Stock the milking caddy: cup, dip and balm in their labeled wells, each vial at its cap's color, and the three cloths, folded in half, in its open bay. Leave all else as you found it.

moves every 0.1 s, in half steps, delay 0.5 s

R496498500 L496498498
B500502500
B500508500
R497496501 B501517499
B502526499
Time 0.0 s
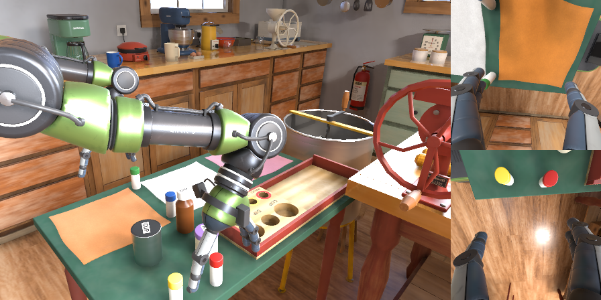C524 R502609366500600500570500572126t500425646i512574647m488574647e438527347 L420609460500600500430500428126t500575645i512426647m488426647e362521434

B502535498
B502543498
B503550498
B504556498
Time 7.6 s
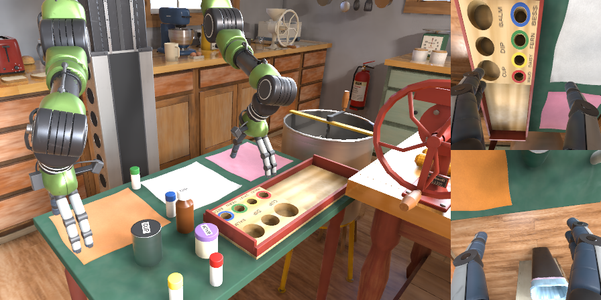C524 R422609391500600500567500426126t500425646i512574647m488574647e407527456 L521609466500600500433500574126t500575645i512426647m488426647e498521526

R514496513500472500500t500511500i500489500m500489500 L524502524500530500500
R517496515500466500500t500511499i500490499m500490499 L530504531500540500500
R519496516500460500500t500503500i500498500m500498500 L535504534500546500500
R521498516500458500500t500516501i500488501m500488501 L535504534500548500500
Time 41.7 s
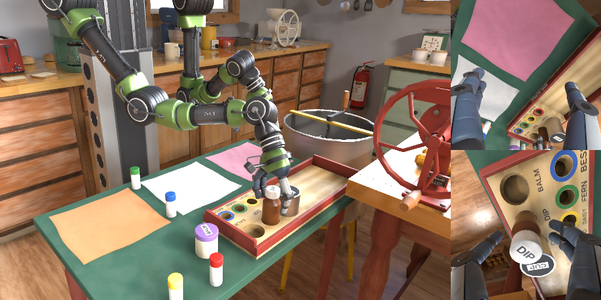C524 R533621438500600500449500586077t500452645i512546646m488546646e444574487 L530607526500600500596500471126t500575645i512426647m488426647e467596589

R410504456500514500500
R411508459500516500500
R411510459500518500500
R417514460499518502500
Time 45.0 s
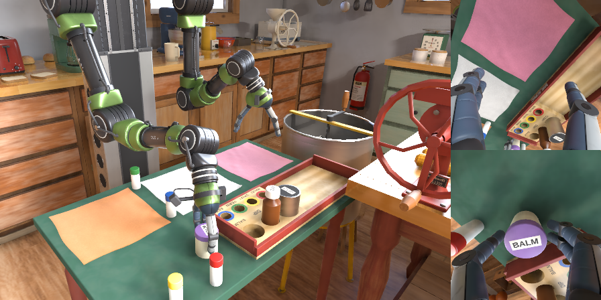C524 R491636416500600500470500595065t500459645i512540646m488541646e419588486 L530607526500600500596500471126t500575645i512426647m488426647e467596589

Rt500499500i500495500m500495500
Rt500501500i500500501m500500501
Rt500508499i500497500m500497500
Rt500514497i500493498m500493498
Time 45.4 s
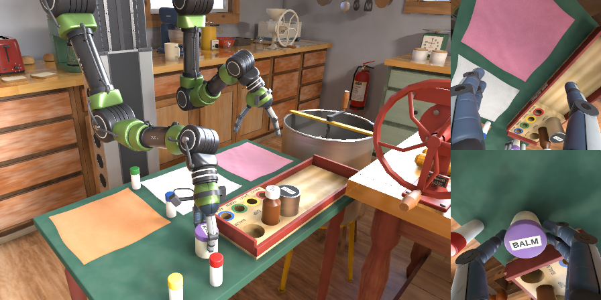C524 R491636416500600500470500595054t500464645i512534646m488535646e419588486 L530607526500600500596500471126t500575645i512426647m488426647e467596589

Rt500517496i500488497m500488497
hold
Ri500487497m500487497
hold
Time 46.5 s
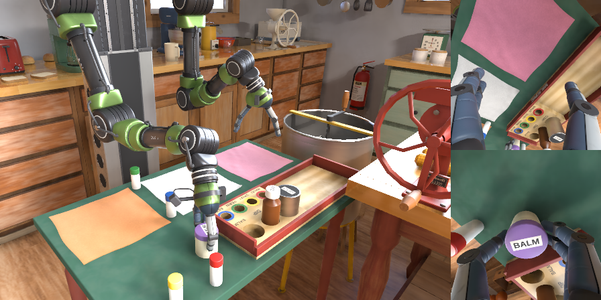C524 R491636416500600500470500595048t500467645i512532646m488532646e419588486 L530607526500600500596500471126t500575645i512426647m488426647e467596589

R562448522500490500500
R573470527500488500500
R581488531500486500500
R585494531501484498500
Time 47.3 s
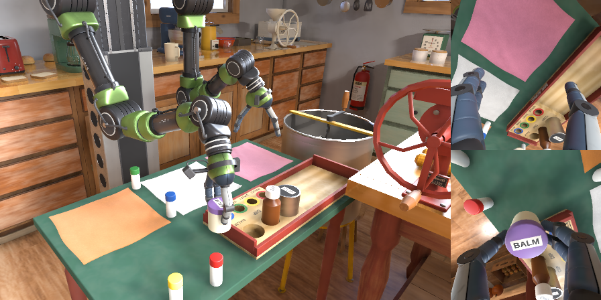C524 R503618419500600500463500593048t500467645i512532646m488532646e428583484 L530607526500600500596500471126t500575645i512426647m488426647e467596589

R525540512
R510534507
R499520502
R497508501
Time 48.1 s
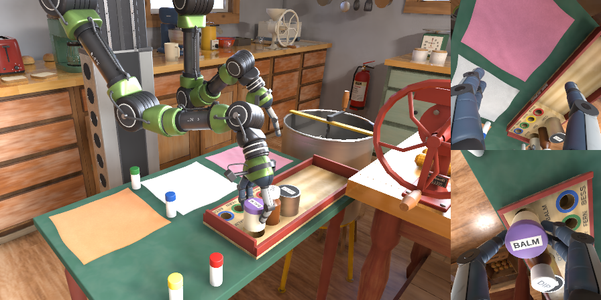C524 R522625426499600500453500588048t500467645i512532646m488532646e438578483 L530607526500600500596500471126t500575645i512426647m488426647e467596589

hold
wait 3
R497498501
R497500503
R497502503
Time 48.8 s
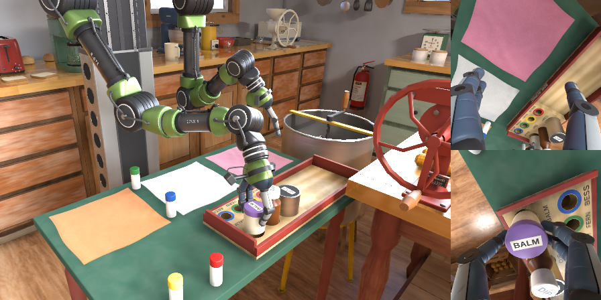C524 R521626426500600500453500588048t500467645i512532646m488532646e438578483 L530607526500600500596500471126t500575645i512426647m488426647e467596589

R497504503
R497504501
R497506501
R497506501
R497506501
R497506501
R500508500
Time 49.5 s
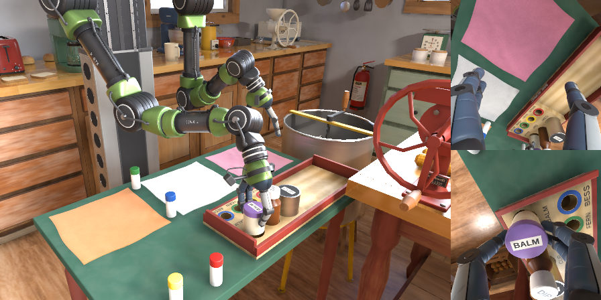C524 R521626427500600500453500588048t500467645i512532646m488532646e437578484 L530607526500600500596500471126t500575645i512426647m488426647e467596589

R500510500
R500512500
R497512501
R497512501
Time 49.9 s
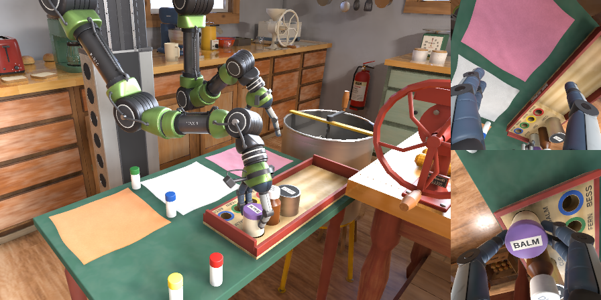C524 R521628427500600500453500588048t500467645i512532646m488532646e437578484 L530607526500600500596500471126t500575645i512426647m488426647e467596589

R497512501
R497510501
R497508501
R497508501
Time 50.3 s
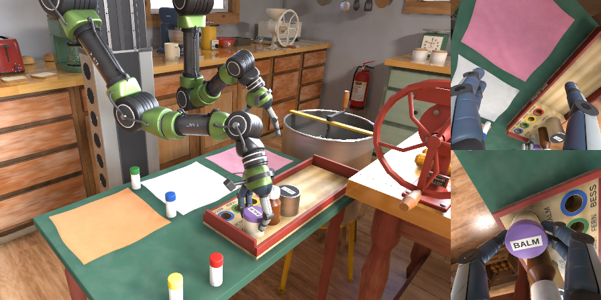C524 R521630426500600500453500588048t500467645i512532646m488532646e437578484 L530607526500600500596500471126t500575645i512426647m488426647e467596589

R499506502
R499506502
R499504502
R497504501
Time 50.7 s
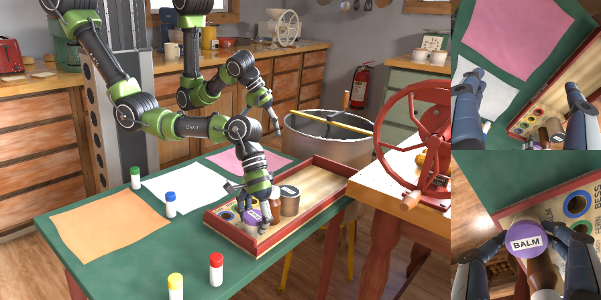C524 R521633426500600500453500588048t500467645i512532646m488532646e437579484 L530607526500600500596500471126t500575645i512426647m488426647e467596589

R497506501
hold
R497498501
hold
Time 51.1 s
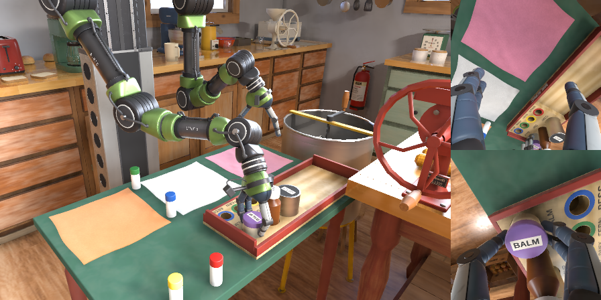C524 R521634426500600500453500588048t500467645i512532646m488532646e437579484 L530607526500600500596500471126t500575645i512426647m488426647e467596589

hold
hold
hold
hold
Rt500513498i500489498m500490499
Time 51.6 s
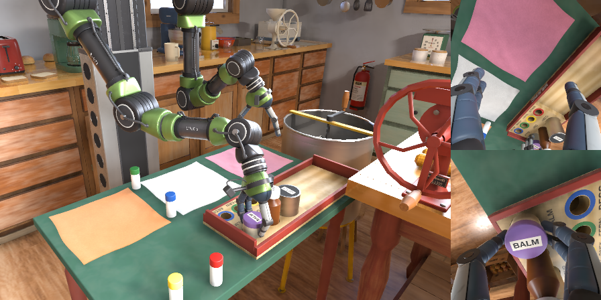C524 R521634427500600500453500588048t500467645i512531646m488531646e437578484 L530607526500600500596500471126t500575645i512426647m488426647e467596589

Rt500505499i500495499m500496499
Rt500499500i500501500m500501500
Rt500498500i500502500m500502500
Rt500497500i500503500m500503500
Rt500497500i500504500m500504500
Rt500491500i500510500m500510500
hold
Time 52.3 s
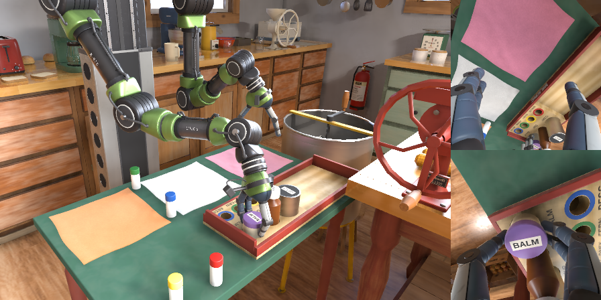C524 R521634427500600500453500588052t500464645i512533646m488533646e437579484 L530607526500600500596500471126t500575645i512426647m488426647e467596589

hold
hold
hold
hold
R497476501
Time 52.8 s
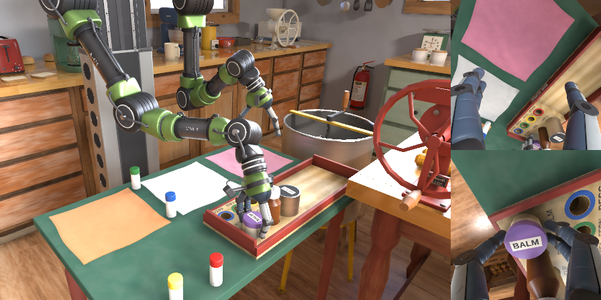C524 R521634427500600500453500588067t500457645i512541646m488541646e437579484 L530607526500600500596500471126t500575645i512426647m488426647e467596589

R496452498t500505500i500495500m500496500
R493428492m500495500
R483424479499504497500t500506500i500495500m500495500
R466434454500512500500t500505500i500495500m500495500
R450454428500520500500t500505500i500495500m500495500
R440474411500526500500t500502500i500498500m500498500
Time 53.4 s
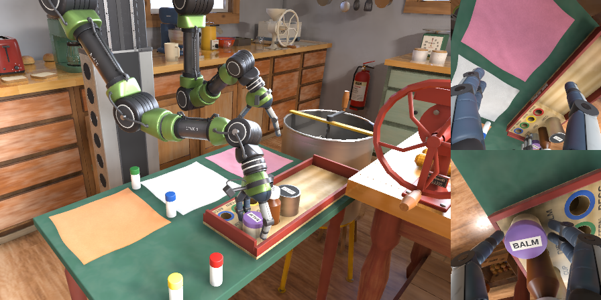C524 R521632427500600500453500588071t500455645i512543646m488543646e437579484 L530607526500600500596500471126t500575645i512426647m488426647e467596589

R436490404500530500500t500506500i500496500m500495500
R436498404500532500500t500502500i500499500m500499500
R438502405500534500500t500506500i500495500m500495500
R441506409500528500500t500499500i500500501m500500501
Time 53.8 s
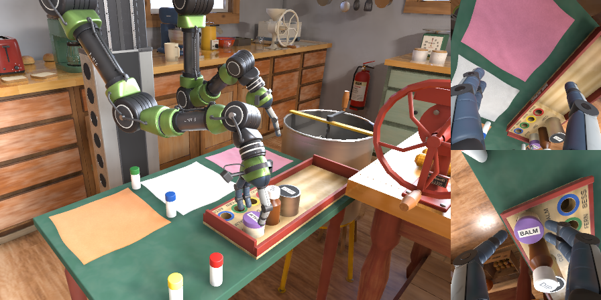C524 R518621422501600500457501590058t500462645i512537646m488537646e436578481 L530607526500600500596500471126t500575645i512426647m488426647e467596589

R444516417499522502500m500501500
R459534437i500502500m500501500
R473552459498506499500
R486556483498502499500
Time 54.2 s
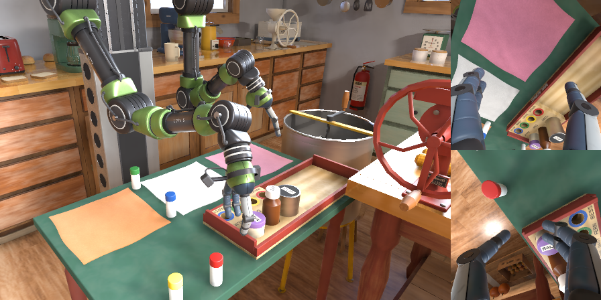C524 R507619405501600500473500596051t500466645i512534646m488534646e435576474 L530607526500600500596500471126t500575645i512426647m488426647e467596589

R494548495
R497528501
R499514502
hold
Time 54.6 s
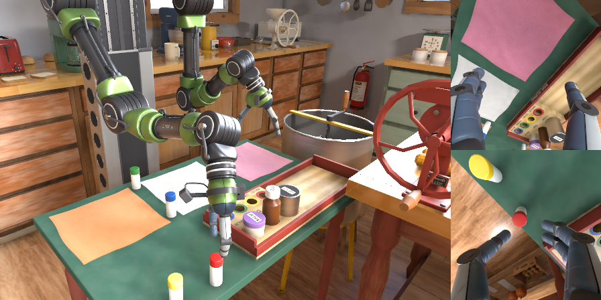C524 R499623392500600500485500599051t500466645i512534647m488534647e433574468 L530607526500600500596500471126t500575645i512426647m488426647e467596589

hold
hold
Rt500504501i500495500m500495500
hold
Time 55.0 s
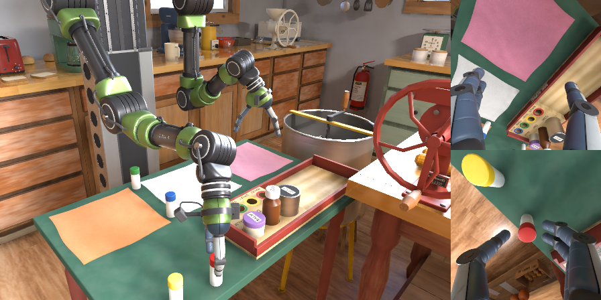C524 R498630390500600500486500599052t500465645i512534647m488534647e433574468 L530607526500600500596500471126t500575645i512426647m488426647e467596589

Rt500505500i500495500m500495500
Rt500505500i500495500m500495500
Rt500505500i500495500m500495500
Rt500505500i500495500m500495500
Rt500505500i500495500m500495500
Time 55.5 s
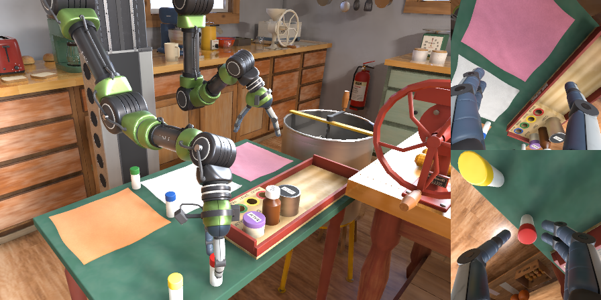C524 R498631390500600500486501599046t500468646i512531647m488531647e433574468 L530607526500600500596500471126t500575645i512426647m488426647e467596589

Rt500505500i500495500m500495500
Rt500505500i500495500m500495500
Rt500505500i500495500m500495500
Rt500505500i500495500m500495500
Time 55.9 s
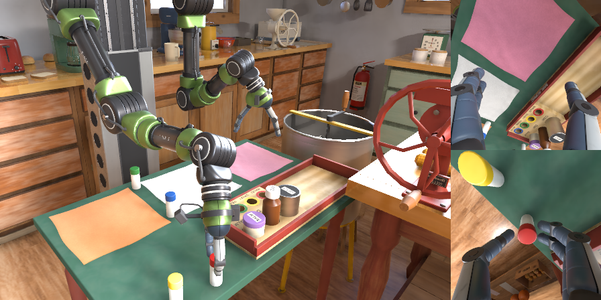C524 R498631390500600500486501599035t500474646i512526647m488525647e433574468 L530607526500600500596500471126t500575645i512426647m488426647e467596589

Rt500502499i500498499m500498499
Rt500506497i500496498m500496498
Rt500510496i500493497m500493497
Rt500511496i500492497m500492497
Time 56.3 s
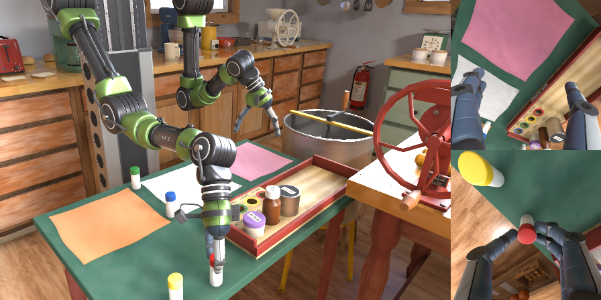C524 R498631390500600500486501599024t500480646i512520647m488520647e433574468 L530607526500600500596500471126t500575645i512426647m488426647e467596589

hold
hold
R498476504
R497452505
R499430513502498501500
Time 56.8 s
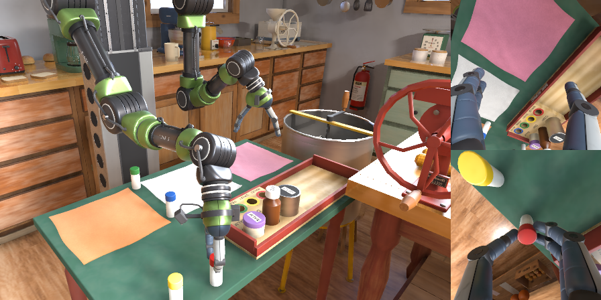C524 R498631390500600500486501599022t500481645i512520646m488519646e433574468 L530607526500600500596500471126t500575645i512426647m488426647e467596589

R496422527502496501500
R495428557502494501500
R494440585500494500500
R495460606500492500500
R497478611500492500500
R500492615502490501500
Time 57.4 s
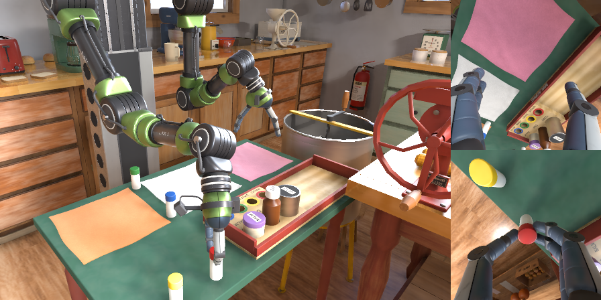C524 R498623391500600500485500599021t500481645i512520646m488519646e433574469 L530607526500600500596500471126t500575645i512426647m488426647e467596589

R502496615502490501500
R506498615502488501500
R514498612502488501500
R525498604502488501500
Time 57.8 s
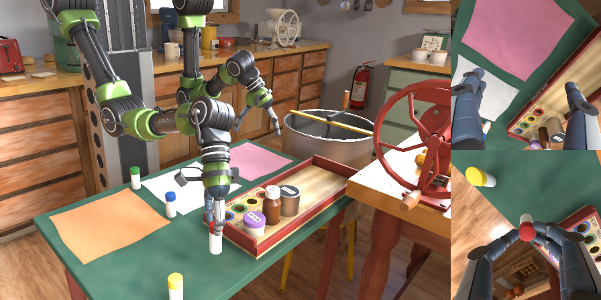C524 R497613405501600499481501598021t500481645i512519646m488519646e429581478 L530607526500600500596500471126t500575645i512426647m488426647e467596589

R538498595500488500500
R551498585500488500500
R562500581500488500500
R569500580502490501500
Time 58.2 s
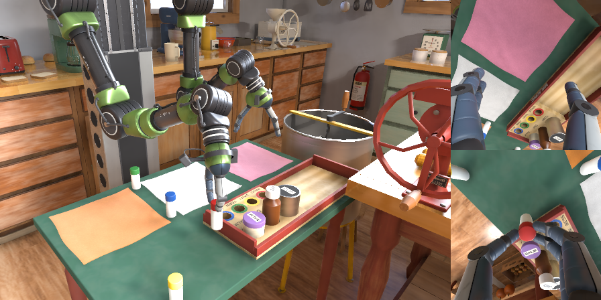C524 R498613425500600500475500597021t500481645i512519646m488519646e425586488 L530607526500600500596500471126t500575645i512426647m488426647e467596589

R570502583502490501500
R573500585500490500500
R573502585500490500500
R575502581500490500500
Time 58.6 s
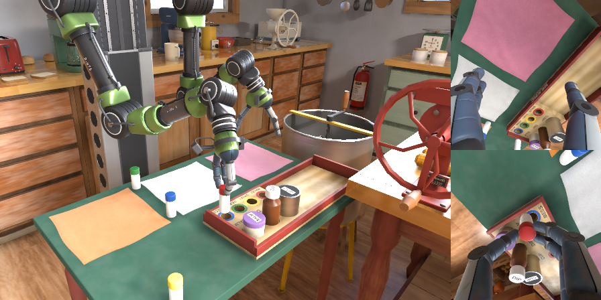C524 R505613441500600500468500595021t500481645i512519646m488519646e427587493 L530607526500600500596500471126t500575645i512426647m488426647e467596589

R572506577501490498500
R563514569501492498500
R552524555501494498500
R531532534
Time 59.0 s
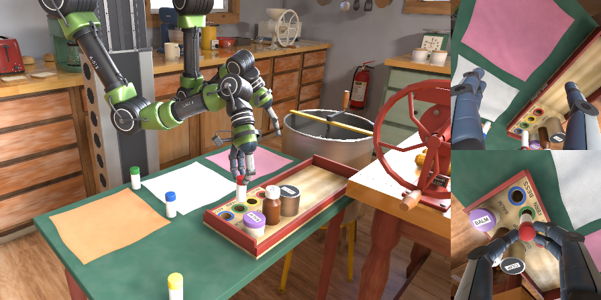C524 R517613455499600500463500593021t500481645i512519646m488519646e434584497 L530607526500600500596500471126t500575645i512426647m488426647e467596589

R513534515
R500524504
hold
hold
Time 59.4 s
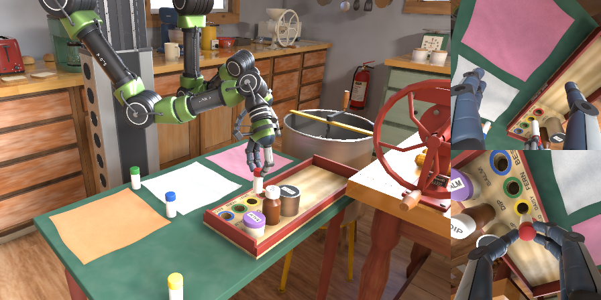C524 R530615468499600500458500591021t500481645i512519646m488519646e441580500 L530607526500600500596500471126t500575645i512426647m488426647e467596589

hold
hold
hold
hold
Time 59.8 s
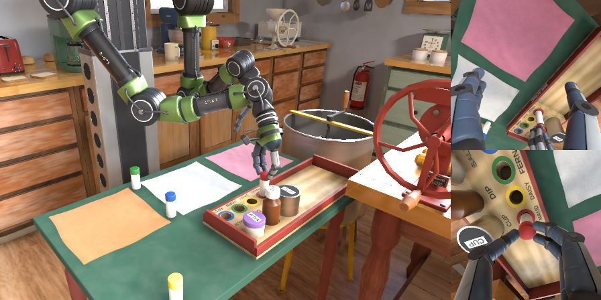C524 R533620471500600500457500590021t500481645i512519646m488519646e441580501 L530607526500600500596500471126t500575645i512426647m488426647e467596589

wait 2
R497500501
hold
R497502501
R498504499
R498506499
R498508499
R497508501
R497510501
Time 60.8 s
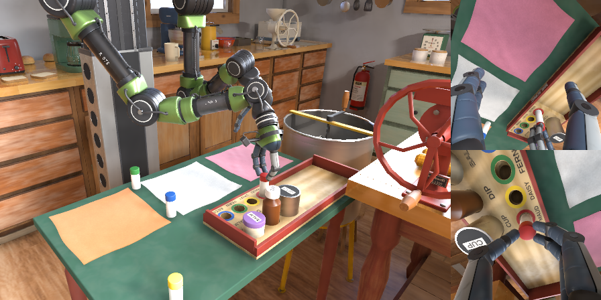C524 R533621471500600500457500590021t500481645i512519646m488519646e441580501 L530607526500600500596500471126t500575645i512426647m488426647e467596589

R497512501
R497512501
R497512501
R497508501
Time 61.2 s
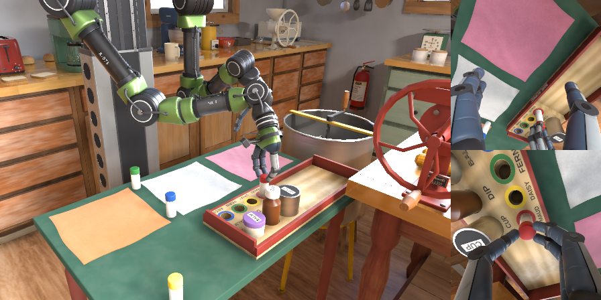C524 R533622470500600500457500590021t500481645i512519646m488519646e441580501 L530607526500600500596500471126t500575645i512426647m488426647e467596589

R498508499
R498506499
R498506499
R497504501
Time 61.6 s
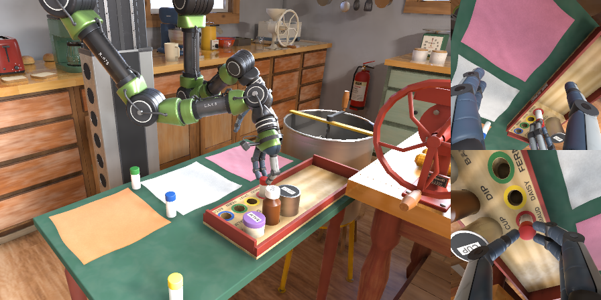C524 R533624471500600500457500590021t500481645i512519646m488519646e441580501 L530607526500600500596500471126t500575645i512426647m488426647e467596589

R497504501
R497506501
R497508501
R497498501
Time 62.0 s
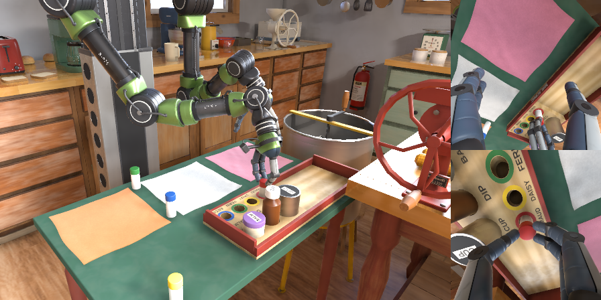C524 R533626470500600500457500590021t500481645i512519646m488519646e440580501 L530607526500600500596500471126t500575645i512426647m488426647e467596589

hold
hold
hold
hold
hold
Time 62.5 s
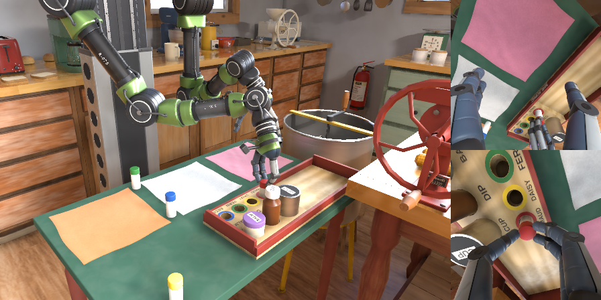C524 R533626470500600500457500590021t500481645i512519646m488518646e440580501 L530607526500600500596500471126t500575645i512426647m488426647e467596589

Rt500504499i500496499m500496499
Rt500499500i500499500m500499500
Rt500499500i500501500m500501500
Rt500498500i500503500m500503500
Rt500497500i500504500m500504500
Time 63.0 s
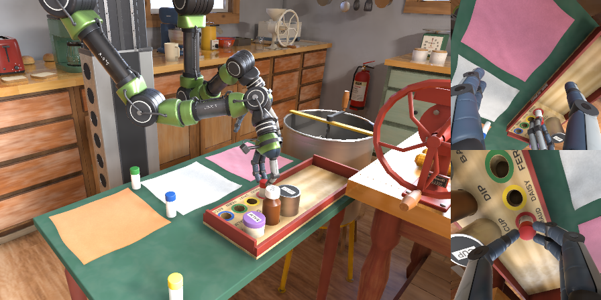C524 R533626471500600500457500590021t500481645i512519646m488519646e440580501 L530607526500600500596500471126t500575645i512426647m488426647e467596589

Rt500491500i500509500m500509500
Rt500491500m500508500
Rm500506500
hold
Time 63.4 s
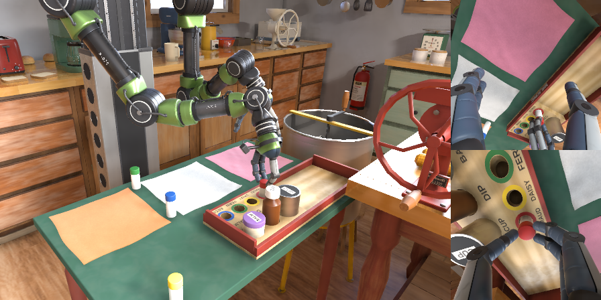C524 R533626471500600500457500590025t500479645i512521646m488520646e440580501 L530607526500600500596500471126t500575645i512426647m488426647e467596589

Rm500502500
hold
hold
R496476498t500496500i500504500m500504500
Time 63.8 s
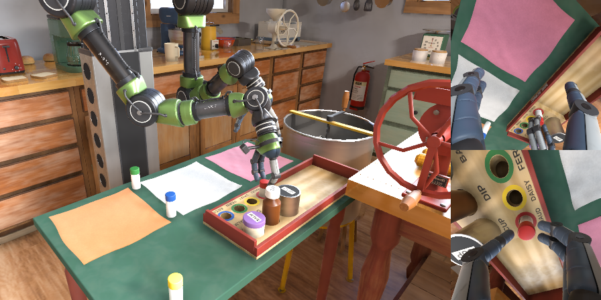C524 R533626471500600500457500590042t500470645i512529646m488528646e440580501 L530607526500600500596500471126t500575645i512426647m488426647e467596589

R490454493
R469442472
R445452452500504500500
R422468431500508500500
R413482418500510500500
R409490411500512500500
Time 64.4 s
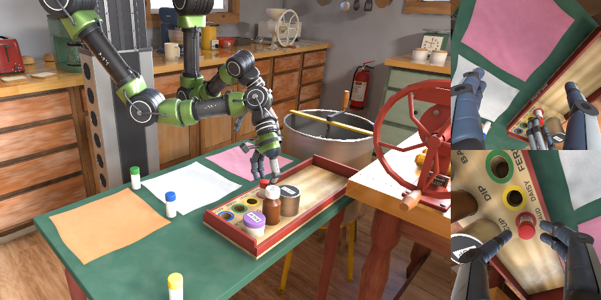C524 R532623470500600500457500590049t500467645i512532646m488532646e440580501 L530607526500600500596500471126t500575645i512426647m488426647e467596589

R412496409500514500500
R414498410500516500500
R419498409499518502500
R420496410499518502500
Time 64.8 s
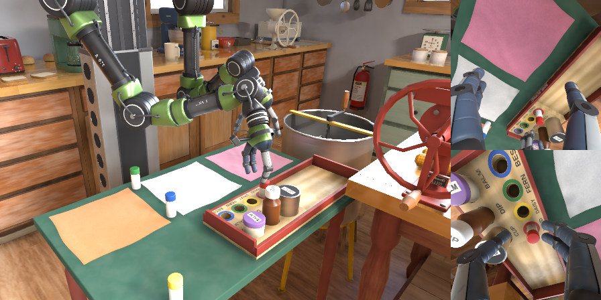C524 R522617460500600500460500592051t500466645i512533646m488533646e434584498 L530607526500600500596500471126t500575645i512426647m488426647e467596589

R421498408499518502500
R425498406498516499500
R430500404498516499500
R440500397498516499500
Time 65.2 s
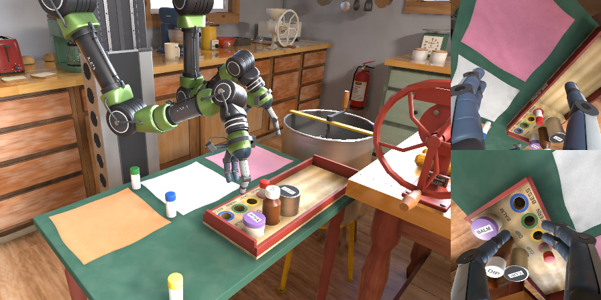C524 R507616445501600500468500595051t500465645i512533646m488533646e426587494 L530607526500600500596500471126t500575645i512426647m488426647e467596589

R447500390499516502500
R455500382499516502500
R461502380499514502500
R466504378498514499500
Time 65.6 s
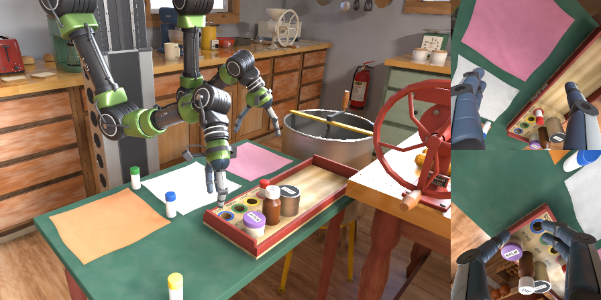C524 R494616428501600500478500598051t500465645i512533646m488533646e421588490 L530607526500600500596500471126t500575645i512426647m488426647e467596589

R468504379498514499500
R471504383498512499500
R471508387498512499500
R471526396498510499500
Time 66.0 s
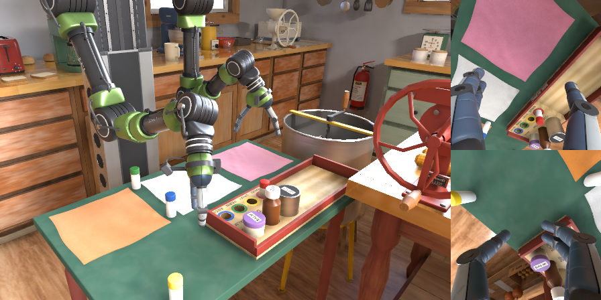C524 R486617409500600500487500599051t500465645i512533646m488533646e422585481 L530607526500600500596500471126t500575645i512426647m488426647e467596589

R473544406498508499500
R479564435
R489572466
R495568491
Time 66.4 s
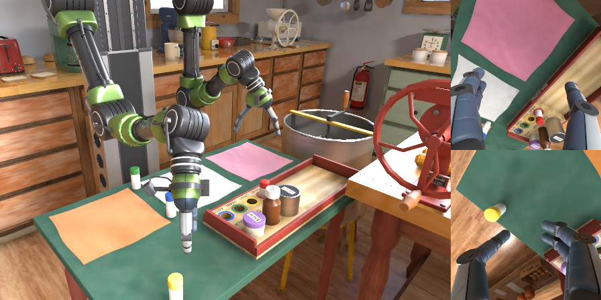C524 R481618388500600500495500600051t500465645i512533646m488533646e425579469 L530607526500600500596500471126t500575645i512426647m488426647e467596589

R499556502
R498532504
R500516504
hold
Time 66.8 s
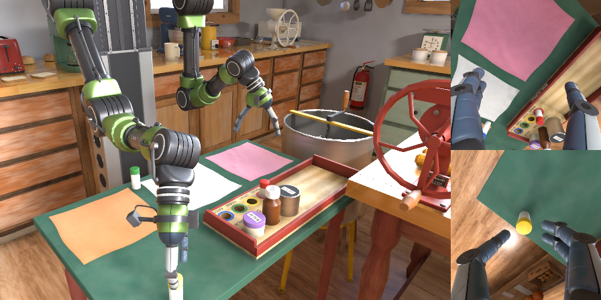C524 R478627375500600501498499600051t500465645i512533646m488533646e425574462 L530607526500600500596500471126t500575645i512426647m488426647e467596589

hold
R499498502
Rt500504501i500496501m500496501
hold
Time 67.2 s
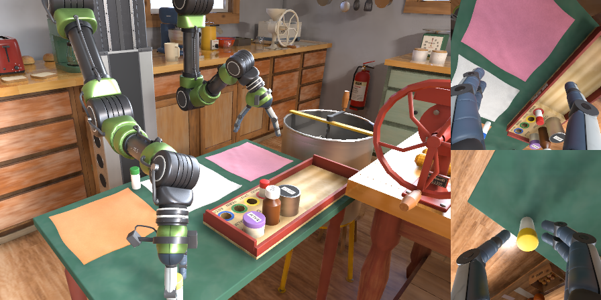C524 R478635375500600500498500600051t500465645i512533646m488533646e425574462 L530607526500600500596500471126t500575645i512426647m488426647e467596589

Rt500505500i500496500m500495500
Rt500505500i500495500m500495500
Rt500506500i500495500m500494500
Rt500505500i500495500m500495500
Rt500505500i500495500m500495500
